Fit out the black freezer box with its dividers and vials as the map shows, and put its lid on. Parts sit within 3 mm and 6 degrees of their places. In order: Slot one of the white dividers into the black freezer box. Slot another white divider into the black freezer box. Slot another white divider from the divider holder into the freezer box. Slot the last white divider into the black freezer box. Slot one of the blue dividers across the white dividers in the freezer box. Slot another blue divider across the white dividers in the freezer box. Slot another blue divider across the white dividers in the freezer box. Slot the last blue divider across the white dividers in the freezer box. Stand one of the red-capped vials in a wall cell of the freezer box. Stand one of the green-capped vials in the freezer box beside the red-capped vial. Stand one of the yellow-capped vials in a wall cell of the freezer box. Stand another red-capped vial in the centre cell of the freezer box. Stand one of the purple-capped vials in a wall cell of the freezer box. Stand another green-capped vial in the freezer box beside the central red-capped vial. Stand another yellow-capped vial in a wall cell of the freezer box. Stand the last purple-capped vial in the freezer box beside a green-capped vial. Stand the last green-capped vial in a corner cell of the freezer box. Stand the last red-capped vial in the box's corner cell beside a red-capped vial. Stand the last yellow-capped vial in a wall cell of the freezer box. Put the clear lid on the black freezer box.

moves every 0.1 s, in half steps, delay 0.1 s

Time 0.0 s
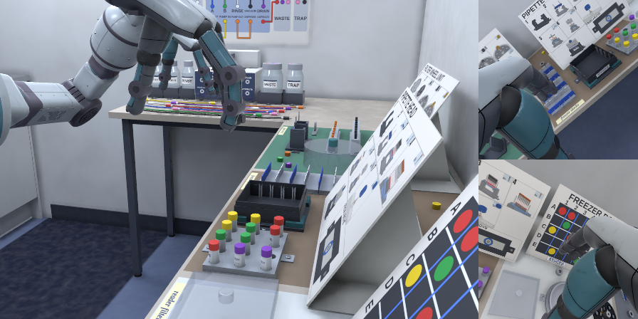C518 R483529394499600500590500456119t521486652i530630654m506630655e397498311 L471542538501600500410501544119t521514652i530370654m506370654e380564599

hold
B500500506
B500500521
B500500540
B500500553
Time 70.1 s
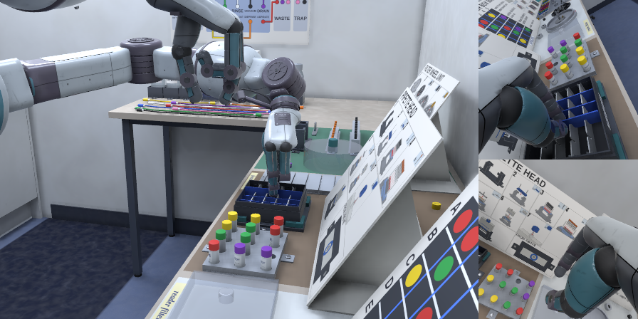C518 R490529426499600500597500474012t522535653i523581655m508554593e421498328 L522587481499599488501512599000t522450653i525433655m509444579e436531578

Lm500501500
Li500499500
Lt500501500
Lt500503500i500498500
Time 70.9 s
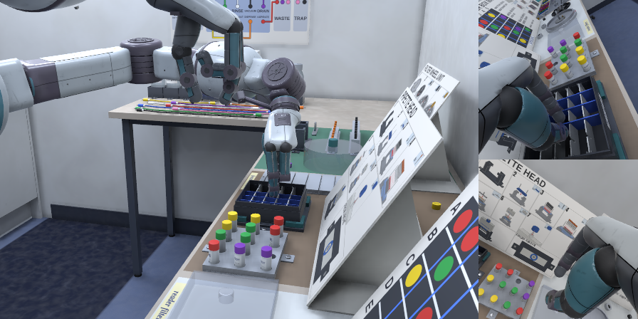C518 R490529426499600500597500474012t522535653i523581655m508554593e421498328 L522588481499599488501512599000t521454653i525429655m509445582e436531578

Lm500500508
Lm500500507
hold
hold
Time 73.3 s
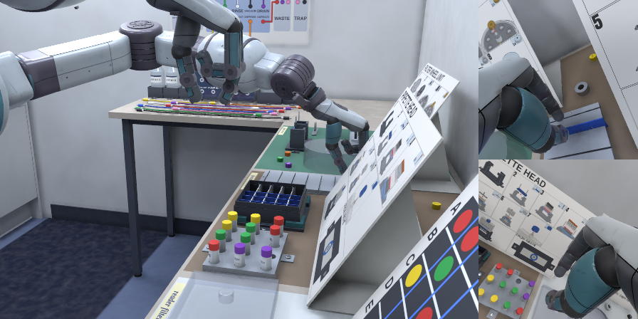C518 R490529426499600500597500474012t522535653i523581655m508554593e421498328 L569586515513599498401513502000t521457653i524427655m509445593e437521575

hold
L500514500500498500500
L500528500
L500532500
L502520499t501498500i500502500
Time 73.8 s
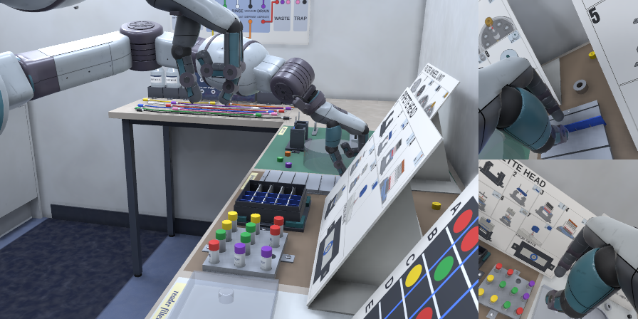C518 R490529426500600500597500474012t522535653i523581655m508554593e421498328 L569590515513599498401513501000t521457653i524427655m509445593e438522575

L502508499t500495500i500505500
L500502500t500495500
Lt500495500i501506500
L500498500t500496500i501505500
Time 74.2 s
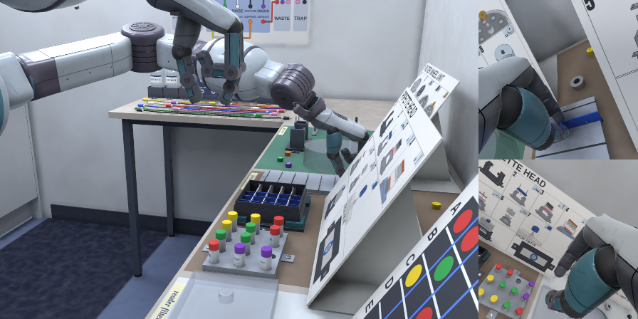C518 R490529426499600500597500474012t522535653i523581655m508554593e421498328 L569591515513599498401513501000t521453653i524430655m509445593e438522575

L500482500t501497499i501504499
L500462500501502502500t501494498i501507497m500500497
L498438501502514499500t501490496i501510496m500501496
L496420501502528499500i501509496m500500496e485494513
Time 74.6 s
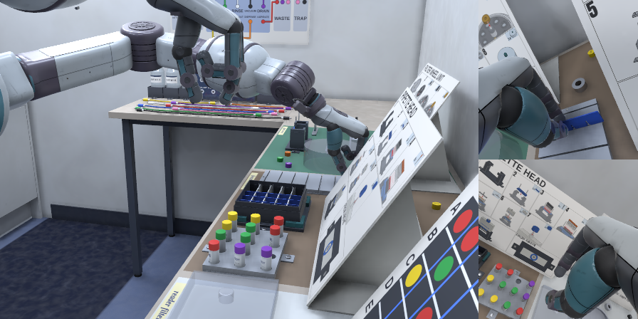C518 R490529426499600500597501474012t522535653i523581655m508554593e421498328 L569587515513599498401513503000t522451653i525433655m509445591e437520575

L484408506500544497500t501490497i502510497m500500496
L474404506500556497500m500500496
L452422496500566497500m500500496
L425446474500570497500
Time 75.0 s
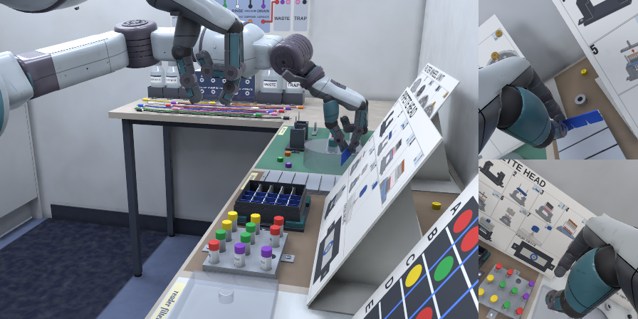C518 R490529426499600500597501474012t522535653i523581655m508554593e421498328 L566568516514599495407515534000t521450653i525434655m509446586e431520581

L407482453502572499500i501510496m500500496
L404506440502574499500
L406528433502574499500m500500496
L407534432502574499500
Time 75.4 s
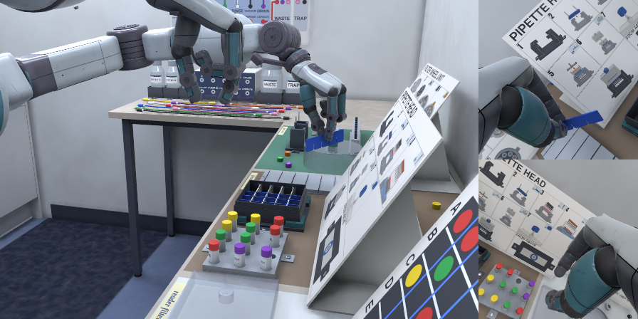C518 R490529426499600500597500474012t522535653i523581655m508554593e421498328 L550564508514599492430516570000t521450653i525434655m509446582e427524585

L407538432502574499500m500499498e507524499
L409536433500572500500e513524494
L421538441500564500500
L440536454501552502500
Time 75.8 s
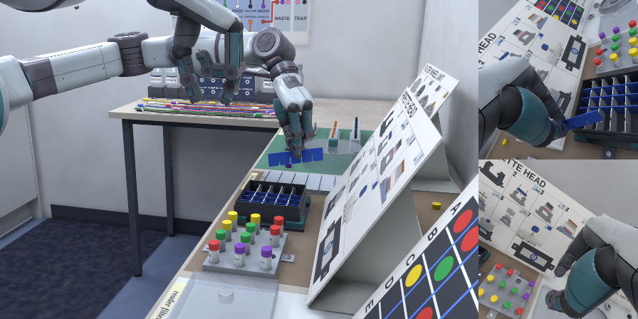C518 R490529426499600500597500474012t522535653i523581655m508554593e421498328 L530572493511598487479515596000t521450653i525434655m509445579e427529585

L461530470501538502500
L480524486500522503500
L493516495500510503500
hold
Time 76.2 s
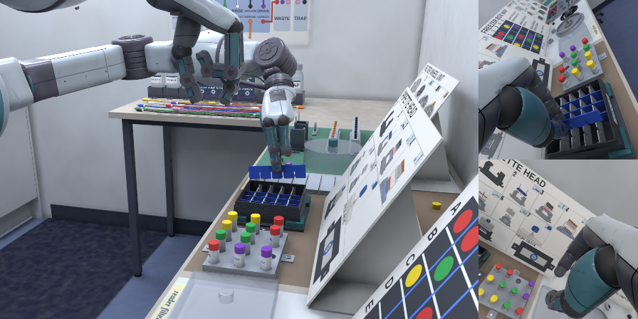C518 R490529426499600500597501474012t522535653i523581655m508554593e421498328 L523577487508599485501515599000t521450653i525434655m509445579e430530583

hold
hold
L500506500501502502500
L500510500501504502500
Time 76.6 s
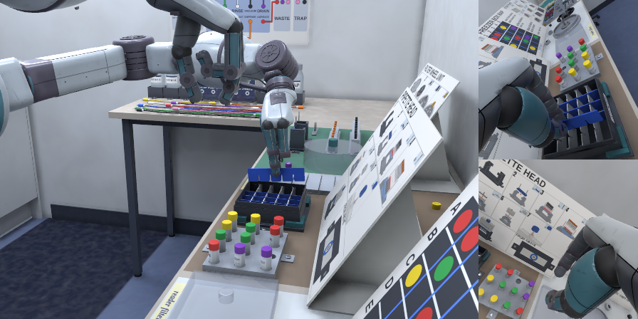C518 R490529426499600500597500474012t522535653i523581655m508554593e421498328 L523578487507599485502514599000t521450653i525434655m509445579e431530583

L500514500
L500512500
L498510501
L497508500501500502500
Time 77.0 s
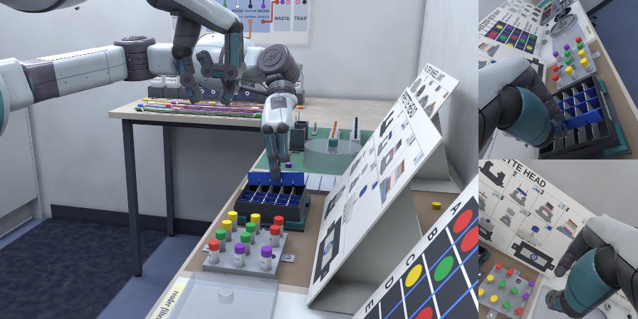C518 R490529426499600500597501474012t522535653i523581655m508554593e421498328 L522580487507599486504514599000t521450653i525434655m509445579e431530583

L500508500502500506500
L502510499502500509500
L504514499502500509500
L504518499502500509500
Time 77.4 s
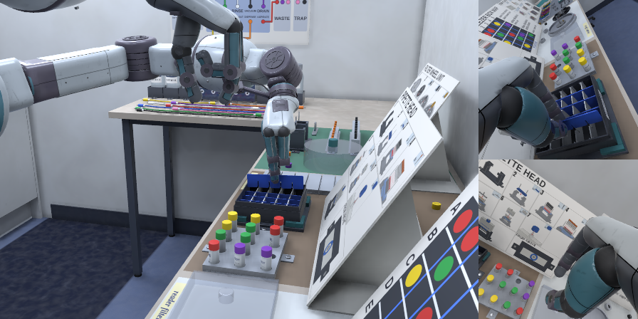C518 R490529426499600500597500474012t522535653i523581655m508554593e421498328 L522582487503599487503513599000t521450653i525434655m509445579e432530582

L503518500501500507500
L503516500501500504500
L502514499
L499512498
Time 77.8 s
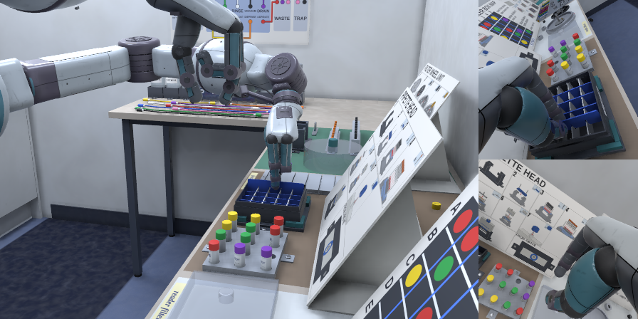C518 R490529426499600500597500474012t522535653i523581655m508554593e421498328 L523586487498599488503512599000t521450653i525434655m509445579e435531579

L500508500
L500506500t502493498i501507498
Lt500497499i500502499
Lt500501500i500500499
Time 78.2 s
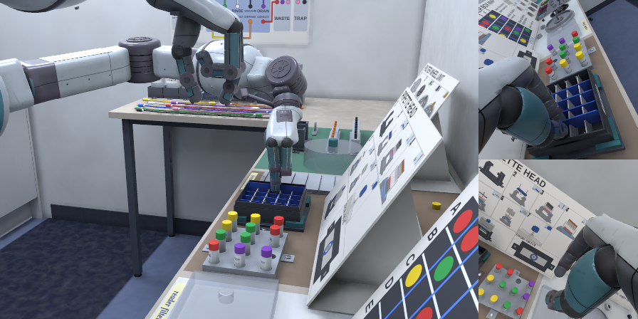C518 R490529426499600500597500474012t522535653i523581655m508554593e421498328 L523587487499599488503512599000t521450653i525433655m509445579e435531580

Li500500499
Lt500501500i500499500
Lt500501500
Lt500503500i499498500
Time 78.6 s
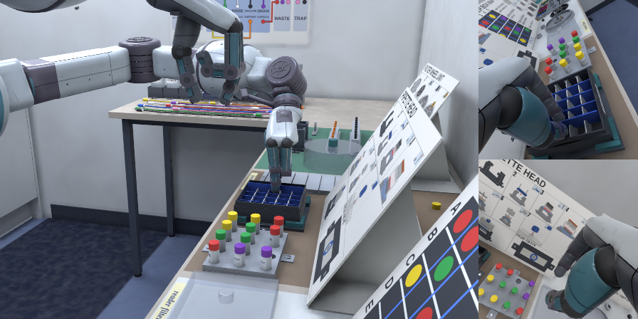C518 R490529426499600500597500474012t522535653i523581655m508554593e421498328 L523587487499599488503512599000t521452653i525431655m509445579e435531580

Li500498500
Lm500500501
Li500499500
hold
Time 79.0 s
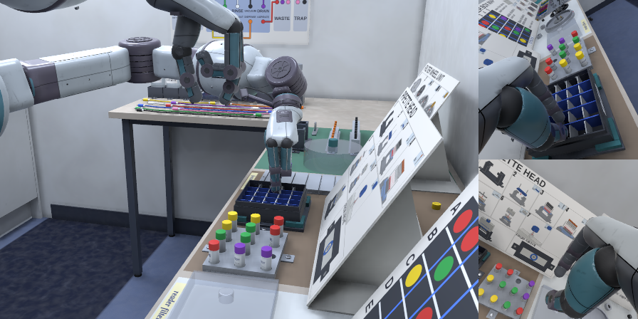C518 R490529426499600500597501474012t522535653i523581655m508554593e421498328 L523587487499599488503512599000t521454653i525429655m509445579e435531580

Lt501501500
hold
hold
R509512508500492500500 L500484503
R520528514500480500500 L500464506500498500500t500504500i500498500m500501501
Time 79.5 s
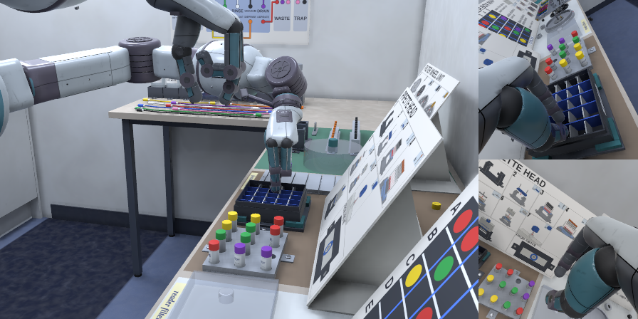C518 R491529426500600500597500476012t522535653i523581655m508554593e422499328 L523586487499599488503512599000t522454653i524429655m509445580e435531580

R536552524500464497500 L503440521501484502500m500499504
R549566532502452496500 L505430546504470502500m500499506
R555580537502444496500e522574492 L508430580504458502500i499499500m500500504
R559582542502440496500e522576495 L510440607505454503500m500503506e438504548
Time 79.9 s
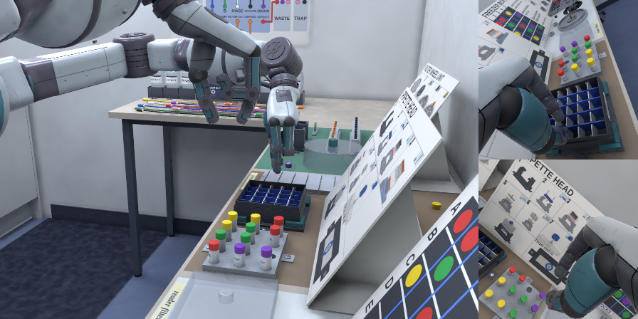C518 R499542432501600500600499506012t522535653i523581655m508554593e426510327 L524574496500599490485510598001t521457653i524427655m509444585e428528585

R560586543502438496500e521582497 L515448622505452503500m500502505
R562588542503438495500e524584506 L517454622507452502500m500500506
R561590540503438495500 L522454621507450502500m500500503
R555590537503440495500 L523454620507450502500m500499503
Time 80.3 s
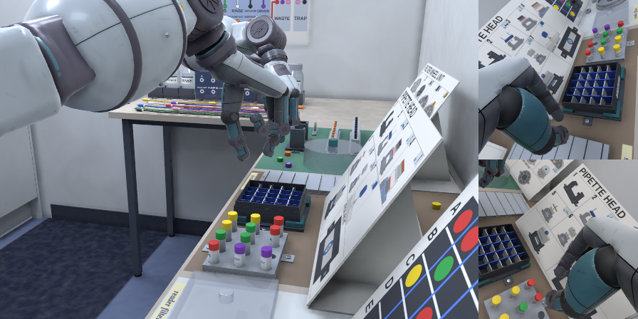C518 R511559441503600501588497547012t522535653i523581655m508554593e430526328 L527564521500600493453506588001t521457653i524427655m509446592e416529593

R544598530503454497500 L527456621507452502500
R535600523503468497500e514572517 L529462620507452502500
R521588516e508554509 L530464619507454502500
R511568507e503540503 L528466610507456502500
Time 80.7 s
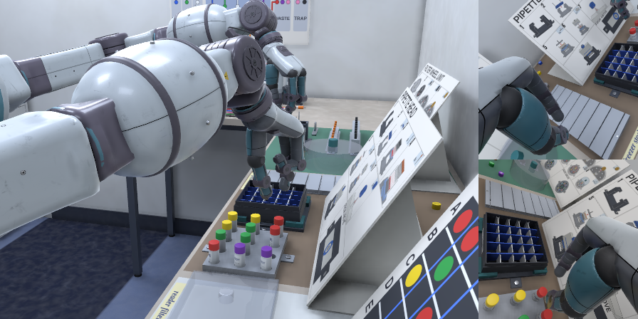C518 R519577446504600503574495567012t522535653i523581655m508554593e434540332 L533556545500600497426502567001t521458653i524427655m509445593e410529596

R501546502e500528500 L523472588506464500500
R500526500e499514498 L518478564506474500500
L510488539506484500500
L507494523
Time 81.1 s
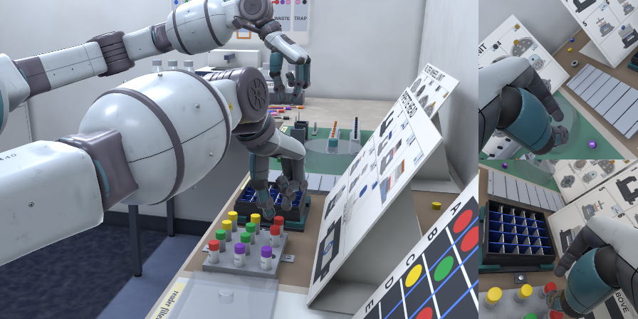C518 R519584446504600504574495567012t522535653i523581655m508554593e434544332 L536551560499600499414500551001t521458653i524427655m509445593e410529596

R502500499 L505498509502496499500
hold
hold
hold
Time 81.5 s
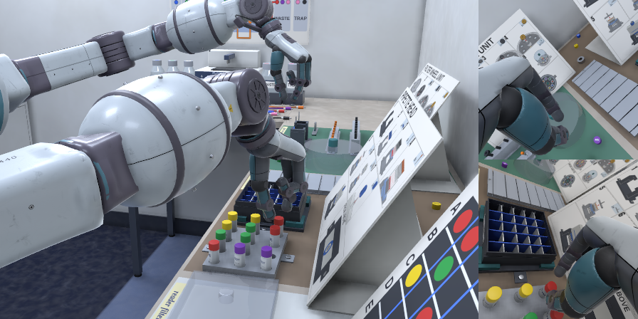C518 R519584446504600504574494567012t522535653i523581655m508554593e434544332 L537551561500600500413500550001t521458653i524427655m509445593e410528596

R503512500500498500500
R504524499
R504528499
R503520500
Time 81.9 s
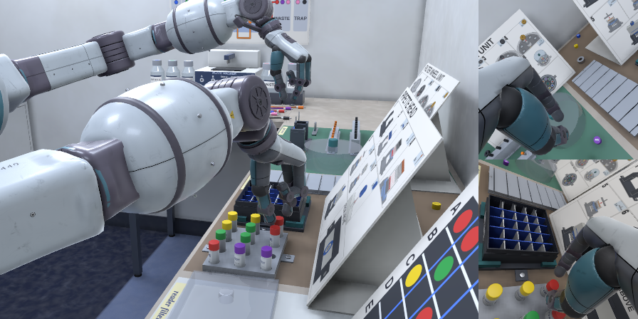C518 R520587446504600504574495567012t522535653i523581655m508554593e434545332 L537551561500600500413500550001t521458653i524427655m509445593e410528596

hold
hold
R500500500
Rt499503500i500494500
Rt500504500i501493500 L500500500
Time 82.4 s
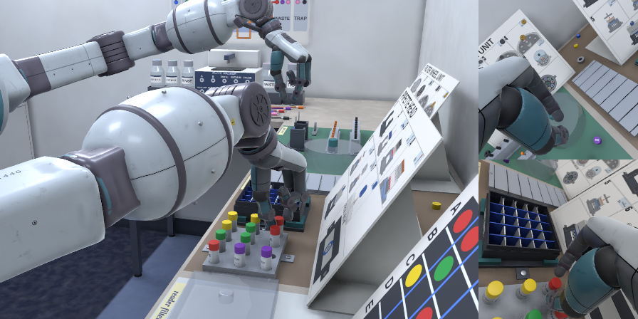C518 R520589446504600504574494567012t522535653i523581655m508554593e434547332 L537551561500600500413500550001t521458653i524427655m509445593e410528596

Rt500504500i501493499
Rt500504500i501493500
Rt500499500i500498500
Rt500505498i501494498m500500499
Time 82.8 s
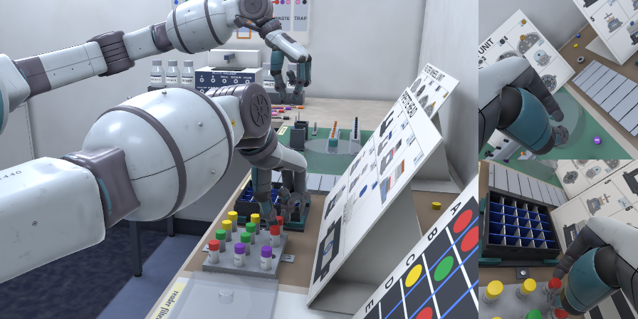C518 R520589446504600504574494567005t521539654i524574656m508554593e434547332 L537551561500600500413500550001t521458653i524427655m509445593e410528596

Rt501511497i502490496m500499496
Rt501515496i502487495
R500490500t502514496m500500496
R500476500t502514496m501500496
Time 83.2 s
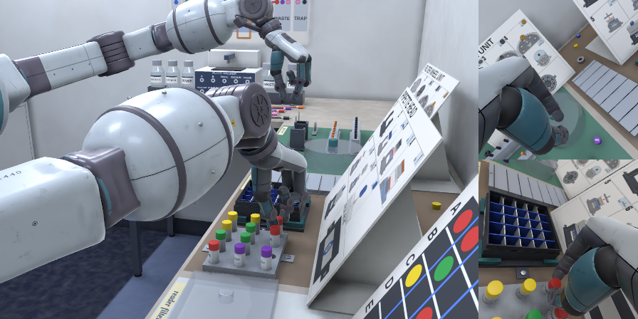C518 R520589446504600504574494567002t521540653i524572655m508553590e434547332 L537551561500600500413500550001t521458653i524427655m509445593e410528596

R500452503500494500500m501500496e503472503
R502430506500486500500i502487496m500500496e505464509
R511424525500476500500
R521438556500470500500m500500496
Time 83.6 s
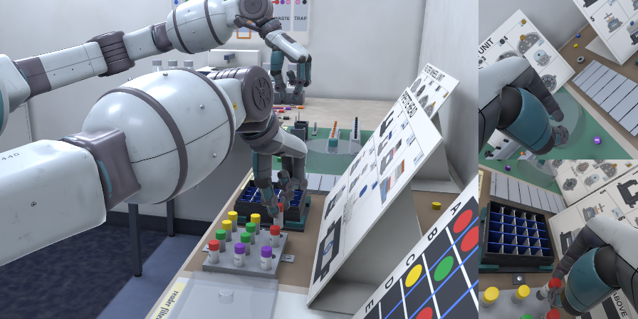C518 R520578447504600504569494572002t521540653i524572655m509554584e435541335 L537550561500600500413500550001t521458653i524427655m509445593e410528596

R530464585500466500500
R538484599498464501500m500500497e542500611
R539498604500464500500m500501497e540502621
R537500602500466500500e534498626
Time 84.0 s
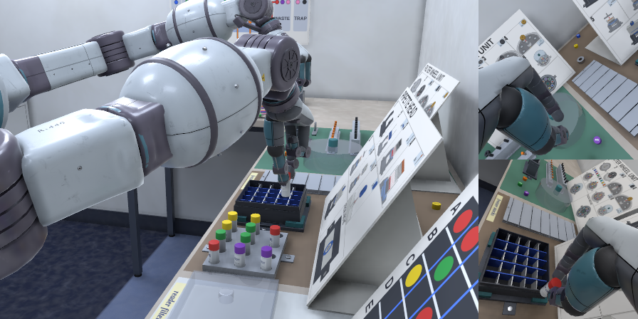C518 R525572461502600505553495585002t521540653i524572655m509554581e441541349 L537551561500600500413500550001t521458653i524427655m509445593e410529596

R531504589502470499500e525488613
R524510569500476497500e517480591
R517512541500484497500e507478554
R508514519499490498500e502486530
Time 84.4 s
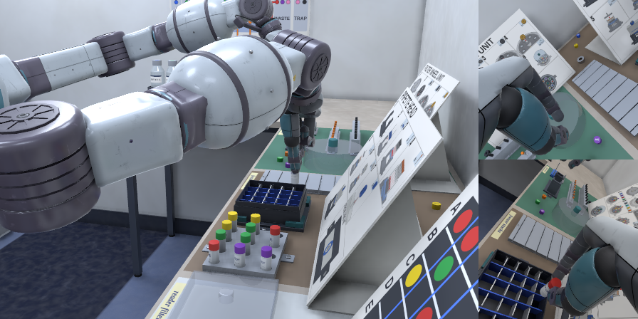C518 R532573479501600505533495594003t521540653i524572655m509555579e447539372 L537551561500600500413500550001t521458653i524427655m509445593e410529596

R503510503e500492506
R500506500
R500502500502500499500
hold
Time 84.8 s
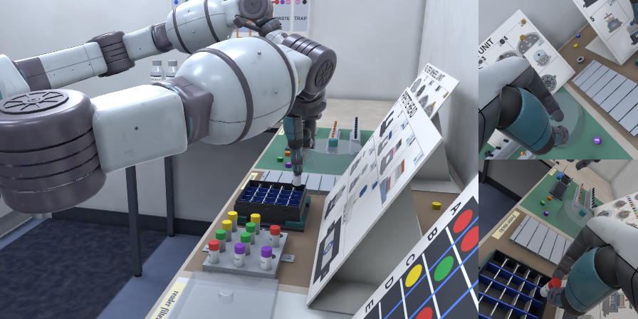C518 R533575481501600505529495596003t521540653i524572655m509555579e447537376 L537551561500600500413500550001t521458653i524427655m509445593e410529596

hold
R501508502498502501500e500494503
R504518502497502503500t503514497m500501500e501492510
R503526503e501494507
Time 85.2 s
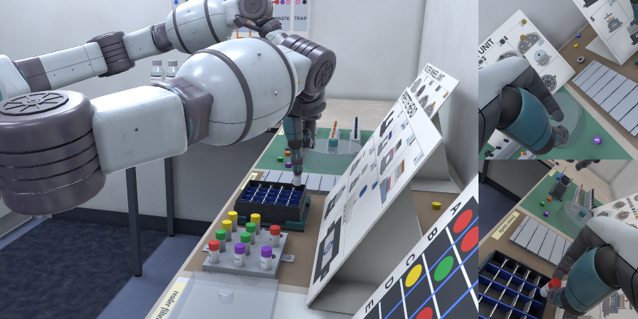C518 R533576482501600505530495595003t521540653i524572655m509555579e447536377 L536551561500600500413500550001t521458653i524427655m509445593e410529596

R503528503498500501500e501496507
R501532502
R501530502
R499534498
